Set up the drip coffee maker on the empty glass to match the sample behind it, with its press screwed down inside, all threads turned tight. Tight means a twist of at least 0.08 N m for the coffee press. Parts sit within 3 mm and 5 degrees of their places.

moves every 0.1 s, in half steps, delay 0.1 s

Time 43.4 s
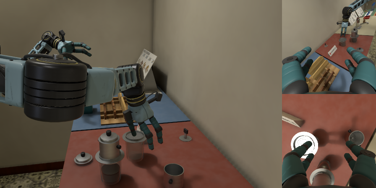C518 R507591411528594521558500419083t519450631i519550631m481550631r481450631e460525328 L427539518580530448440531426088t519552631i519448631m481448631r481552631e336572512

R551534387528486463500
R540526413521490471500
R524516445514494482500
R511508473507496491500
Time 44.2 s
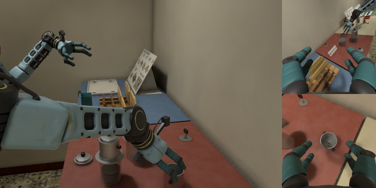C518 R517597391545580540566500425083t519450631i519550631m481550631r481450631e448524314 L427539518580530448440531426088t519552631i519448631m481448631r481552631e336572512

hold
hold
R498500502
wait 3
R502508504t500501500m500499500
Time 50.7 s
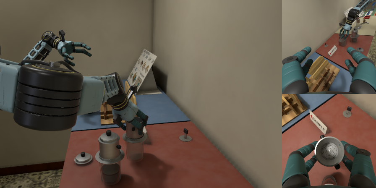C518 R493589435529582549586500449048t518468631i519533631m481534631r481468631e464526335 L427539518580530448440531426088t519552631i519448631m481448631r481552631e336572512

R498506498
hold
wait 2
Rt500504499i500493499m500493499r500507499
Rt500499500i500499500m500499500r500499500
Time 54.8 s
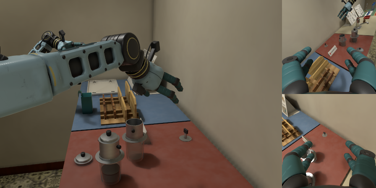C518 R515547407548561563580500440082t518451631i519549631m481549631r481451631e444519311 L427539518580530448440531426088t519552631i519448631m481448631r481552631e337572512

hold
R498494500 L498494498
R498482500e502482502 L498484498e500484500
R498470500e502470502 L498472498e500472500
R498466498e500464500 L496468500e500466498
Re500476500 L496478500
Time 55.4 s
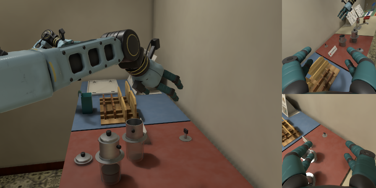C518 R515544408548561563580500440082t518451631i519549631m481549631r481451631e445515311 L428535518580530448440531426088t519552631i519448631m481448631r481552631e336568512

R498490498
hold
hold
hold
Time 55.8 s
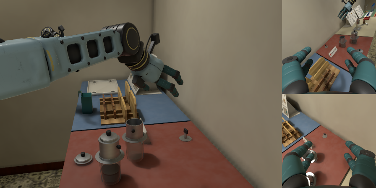C518 R515542408548562563580500440082t518451631i519549631m481549631r481451631e445514311 L427534518580530448440531426088t519552631i519448631m481448631r481552631e336567512

hold
hold
B504499507
B511496522
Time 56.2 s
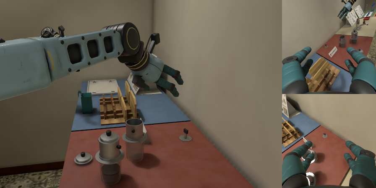C518 R515542408547561563580500440082t518451631i519549631m481549631r481451631e446514311 L427533518580530449441532426088t519552631i519448631m481448631r481552631e336567512

B520492539
B528490553
B533489562
L504502502 B535488566
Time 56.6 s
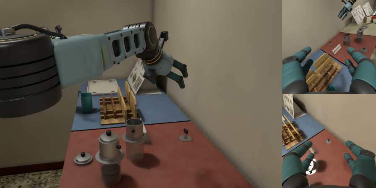C518 R523542429539561569587500450082t518451631i519549631m481549631r481451631e462514322 L422533527586530459450532419088t519552631i519448631m481448631r481552631e334567511

B534488565
B530489558
B524492545
B515495529
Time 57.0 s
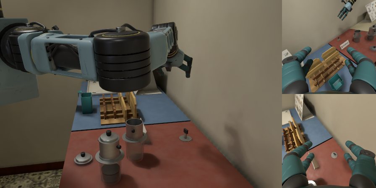C518 R532542465525562575595500468082t518451631i519549631m481549631r481451631e496514350 L414534541592531476467531411088t519552631i519448631m481448631r481552631e329567507

hold
hold
hold
hold
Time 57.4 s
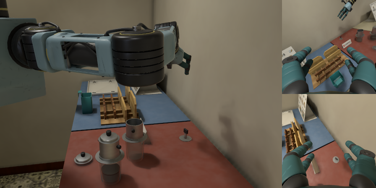C518 R532542468524561575595500470082t518451631i519549631m481549631r481451631e498514353 L412534542593530478469532410088t519552631i519448631m481448631r481552631e328567506

hold
hold
hold
hold
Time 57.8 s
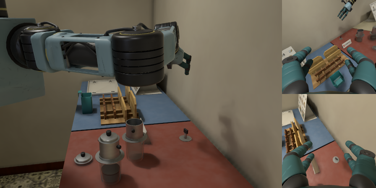C518 R532542469523562575595500470082t518451631i519549631m481549631r481451631e498514353 L413534543593530478469531410088t519552631i519448631m481448631r481552631e329567506

R498500496t500502500i500499500m500499500r500501500 L497500494
R502512500496494500500t500513500i500488500m500488500r500512500 L504506485
R509530505488488503500 L517518472498500498500
R517558508479476506500t500512500i500488500m500488500r500511500 L532534448494500497500
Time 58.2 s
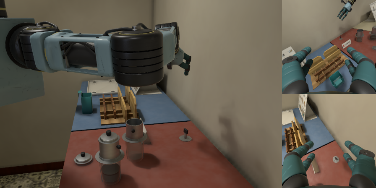C518 R532543468522563575596500472070t518458631i519544631m481544631r481456631e499514353 L413534541593530478469531410088t519552631i519448631m481448631r481552631e329567506

R525582509468468506500t500512500i500488500m500488500r500512500 L546546424491498495500
R529600511462460504500t500512500i500488500m500488500r500512500 L554556409489498495500
R529608511458456503500t500512500i500488500m500488500r500512500 L557560401489500495500
R530612513458454501500t500505500i500489500m500489500r500511500 L559562399489500495500
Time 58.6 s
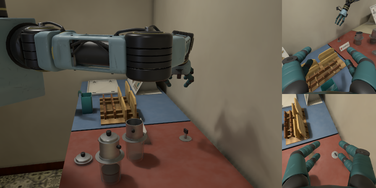C518 R537561470503579562600500495038t518474631i519529631m481529631r481471631e505515366 L423544526594526478471527408088t519552631i519448631m481448631r481552631e329574493

R530612515457454497500t500505500i500494500m500495500r500506500 L559562399489500495500e508530414
R528614513457456493500t500501500i500498500r500502500 L559562399489500493500e510526412
R525614511457456491500t500505499i500495498m500495498r500505498 L557562399489500493500e510520414
R525612511458458487500t500501500i500499500m500499500r500501500 L557562399489500495500e509512418
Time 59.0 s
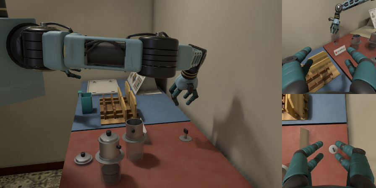C518 R542579472491590542598501520029t518478631i519523631m481524631r481477631e509518381 L433554511595522477472522407088t519552631i519448631m481448631r481552631e330578481

R523604509462460484500t500503499i500494498m500494498r500506498 L557564399489500495500e509508420
R517582508470468485500t500505499i500490498m500491498r500510498 L559564399489502495500e511504424
R511558505479476488500t500499500i500500501m500500501r500500501 L559564399489502495500e514502428
R506530501t500498501i500503501r500497501 L559564399489500495500e518498431
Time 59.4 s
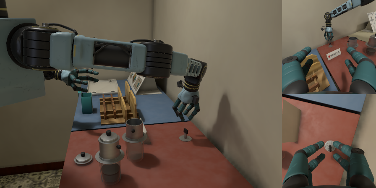C518 R546597474490598519591501542018t518482630i519516630m481517629r481484630e508524401 L444565493595517476473517405088t519552631i519448631m481448631r481552631e331580466

L559564397489500495500e517498442
R500500498 L559564397489502495500e509498473
R498498498500500498500m500501500 L559564397489502495500e503502508
L559564399490502497500e504506536
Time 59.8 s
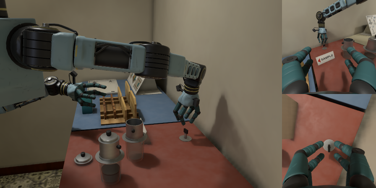C518 R547600473491598516589501546025t518479631i519521631m481521631r481479631e507525406 L457577473596512474473511404088t519552631i519448631m481448631r481552631e334580456

L557566401490502497500e516510549
L557566401490502497500e528512555
R496498500 L557566399487502495500e544512565
L557564399489502495500e565510593
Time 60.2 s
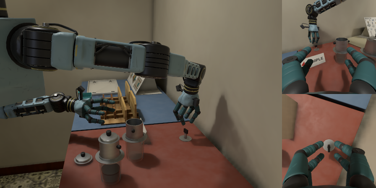C518 R547600473492598515589500546025t518479631i519521631m481521631r481479631e507525406 L468588455596507473473505404088t519552631i519448631m481448631r481552631e338582465

L554562405490502497500e591500630
L538556431494500499500e595492622
L523546457496500500500e576488584
L510530479e545490539
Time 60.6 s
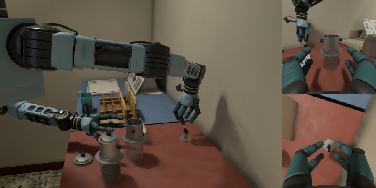C518 R547600474492598515589500546025t518479631i519521631m481521631r481479631e507525406 L476597441596503473473500404088t519552631i519448631m481448631r481552631e353581484

Le522494516
hold
hold
hold
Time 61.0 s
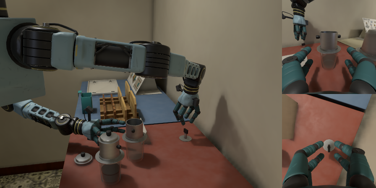C518 R547600473492598516589500546025t518479631i519521631m481521631r481479631e507525406 L477599440596503473473500404088t519552631i519448631m481448631r481552631e355581486

hold
hold
L498498502
hold
hold
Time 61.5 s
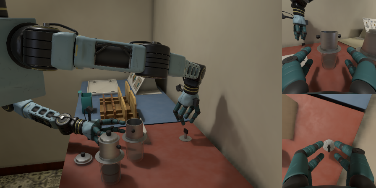C518 R547600473492598516589500546025t518479631i519521631m481521631r481479631e507525406 L477599440596504473473500404088t519552631i519448631m481448631r481552631e356581486

hold
R496508500t500501500m500499500 L504500498t500499500i500501500m500501500r500499500
R496518502t500505499i500493498m500492498r500507498 L513500494t500495501i500507501m500507501r500493501
R494534505t500503500i500497500m500497500r500503500 L531500490t500499500i500501500m500501500r500499500
R494544505t500505499i500492498m500491498r500508498 L547502487
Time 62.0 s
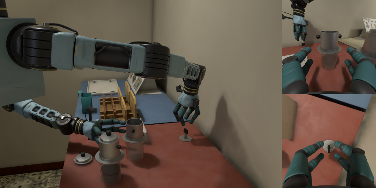C518 R547602474492598516589500546020t518482631i519518630m481518631r481482630e506527407 L479599440596503473473500404083t519550632i519451631m481451631r481549631e358581485

R494542505t500503501i500498501m500497501r500502501 L556502483
R494534503t500504501i500497501m500496501r500503501 L556502483t500496500i500504500m500504500r500496500
R494518503t500504500i500498501m500497501r500502501 L545500485
R494508501t500506500i500496501m500496501r500504501 L531500488t500495500i500505500m500505500r500495500
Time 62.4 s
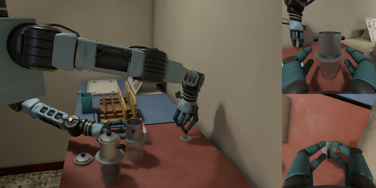C518 R546609475491598516589501546012t518486631i519515631m481513631r481485631e505530410 L489600437596503473473500404081t519549631i519451631m481451631r481549631e369579483

Rt500506500i500496500m500495500r500505500 L515500494t500496500i500505500m500505500r500495500
Rt500505500i500495500m500494500r500505500 L506500497t500496500i500505500m500505500r500495500
Rt500505500i500495500m500499500r500503500 L500498500t500495500i500505500m500505500r500495500
Rt500504500i500495500m500499499r500500499 Lt500495500i500505500m500505500r500495500
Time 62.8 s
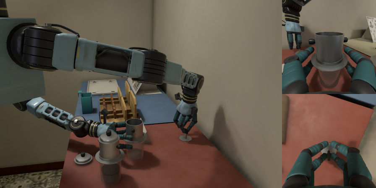C518 R546610475492598516589500546001t518492631i519510631m481510632r481489632e505530410 L492600436596503473473500404071t519544631i519457631m481457631r481543631e372579482

Ri500495500r500500499 Lt500495500i500505500m500505500r500501500
Rt500505497i500492496m500488495r500510496 Lt500495500i500505500m500500499r500501500
Rt500506496i500490495m500486495r500513495 Lt500495500i500505500m500499500
Rt500503498i500496498m500492498r500507498 Lt500499500i500505500m500499500
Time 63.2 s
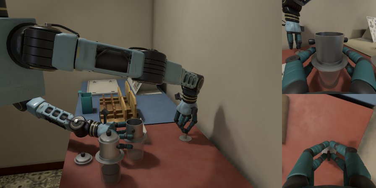C518 R546610475492598515589500546000t518495631i519507631m481509631r481489631e505530410 L492600436596504473473500404060t519538631i519462631m481459631r481544631e372579482

R496494498i500497498 Lt500497499i500506499m500507500r500494500
R496488498t500502499r500507498 Lt500489498i500518497m500520498r500481499
R496476498i500497498m500493497 Lt500480496i500528493m500530494r500470495
R491460495 Lt500479496i500531492m500532493r500468494
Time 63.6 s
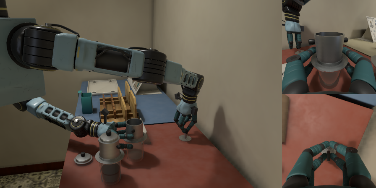C518 R546609475492598516589500546000t518495631i519507631m481509632r481488632e505530410 L492600436596504473473500404057t519537631i519464631m481460631r481542631e372579482

R474442485
R457428473
R433418457500498500500e522446409
R417414447
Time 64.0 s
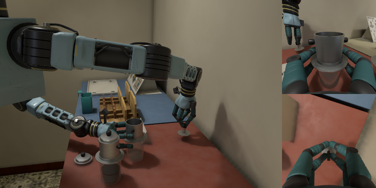C518 R543601473492598516589500546000t518495630i519508630m481509632r481489632e508525402 L492600436596504473473500404055t519536631i519465631m481461631r481541631e372579482

R407412440
R405412441498498502500
R405410441
R407410440
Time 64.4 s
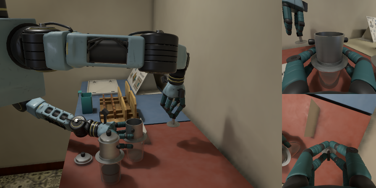C518 R526584462493598516588498547000t518495630i519508630m481509632r481489632e508515379 L492600436596504473473500404055t519536630i519465631m481461631r481541631e371579482

R407410440498498504500
R407412440
R405424441498496502500
R405440441
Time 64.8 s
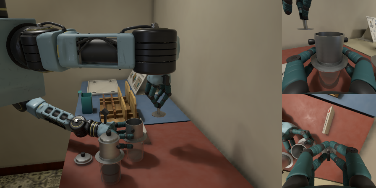C518 R510568451493598516588499547000t518495630i519508630m481509632r481489632e504512365 L492600436596504473473500404055t519536630i519465631m481461631r481541631e371579482

R409472442
R417502447
R437530461t500501499
R457544475
